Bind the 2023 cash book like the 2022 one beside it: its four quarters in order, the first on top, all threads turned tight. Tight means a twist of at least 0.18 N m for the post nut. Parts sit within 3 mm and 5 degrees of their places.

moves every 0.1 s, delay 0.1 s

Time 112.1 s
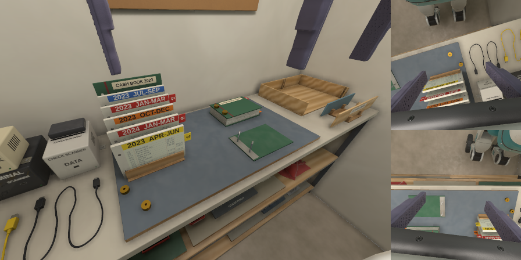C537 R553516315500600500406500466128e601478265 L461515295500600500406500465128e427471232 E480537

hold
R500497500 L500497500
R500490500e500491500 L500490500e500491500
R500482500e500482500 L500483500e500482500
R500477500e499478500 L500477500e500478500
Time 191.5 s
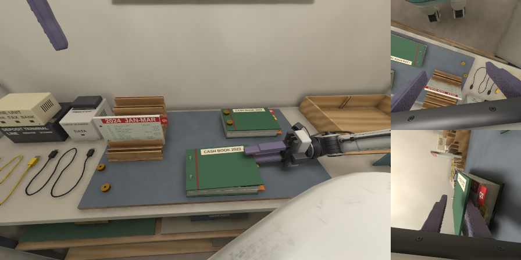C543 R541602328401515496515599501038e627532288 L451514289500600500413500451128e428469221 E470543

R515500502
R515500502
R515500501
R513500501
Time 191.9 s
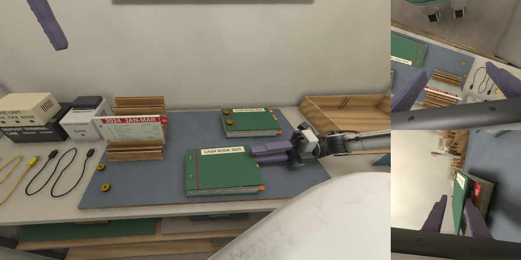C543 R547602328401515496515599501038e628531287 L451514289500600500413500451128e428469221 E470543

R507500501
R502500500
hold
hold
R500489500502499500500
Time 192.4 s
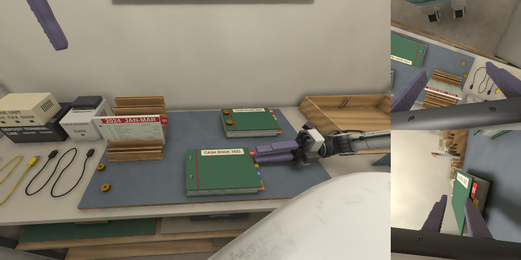C543 R551602328401515496515599501038e628531287 L451514289500600500413500451128e428469221 E470543

R499477500504499500500
R497468499507497501500
R493464496510494501500
R486473493513488502500
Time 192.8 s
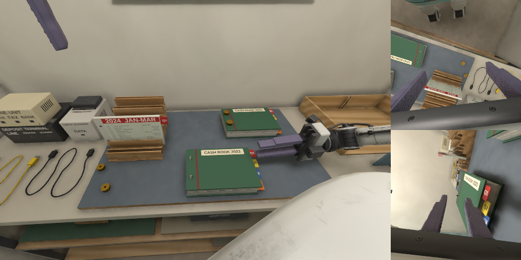C543 R550593328401515495515599507038e629527283 L451513289500600500413500451128e428469221 E470543

R478486489515482502503
R471497487517476503500
R466504484519473504500
R465506484520472505500
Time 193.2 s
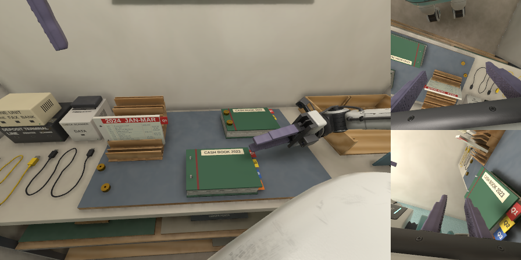C543 R541585324405516473507594533038e628530286 L451513289500600500413500451128e428469221 E470543

R465505485520472505500
R466504486521472505500
R466503488521472506500
R466503490522473506500
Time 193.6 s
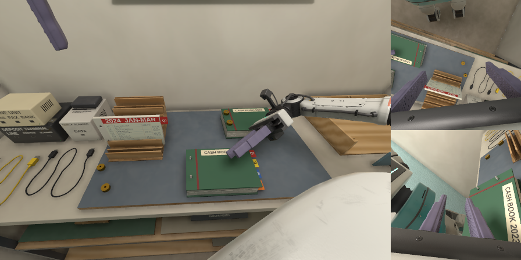C543 R525588317423524440479579558041e620543302 L451513289500600500413500451128e428469221 E470543

R466502491522473506500e462515536
R466501492523473506500
R466502493523474506500
R465502494523474506500
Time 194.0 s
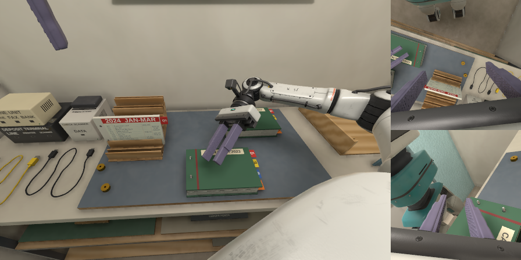C543 R510588313450542424446554565041e603551318 L451513289500600500413500451128e428469221 E470543

R463502496523474506500
R462502497524475506500
R460502497524475506500
R457503498524475505500
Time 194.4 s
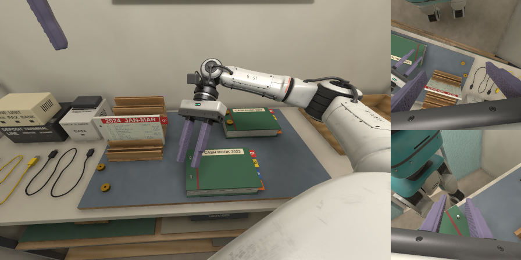C543 R494589311476565428418526551041e579551330 L451513289500600500413500451128e428469221 E470543

R454504498524476505500
R451505498522477505500e440483502
R450505498521478505500e441480497
R449506498519480505500 Le500501500
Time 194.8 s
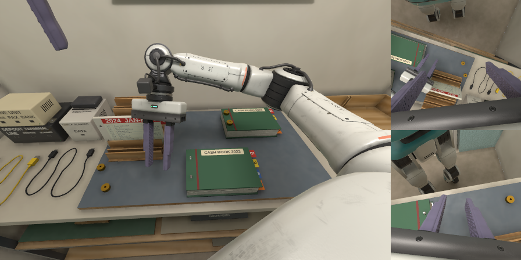C543 R474591311494587450403506522041e551546334 L451514289500600500413500451128e428469221 E470543

R449507499518482505500
R448506499518482504500
R448507498518482504500
R451508499516482503500
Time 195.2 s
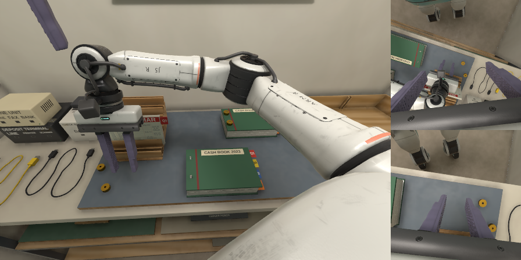C543 R451594310500597476400498492041e525538328 L451514289500600500413500451128e428469221 E470543

R457512500514483503500
R468522500511486502500
R481529500507489502500
R492529500503492501500
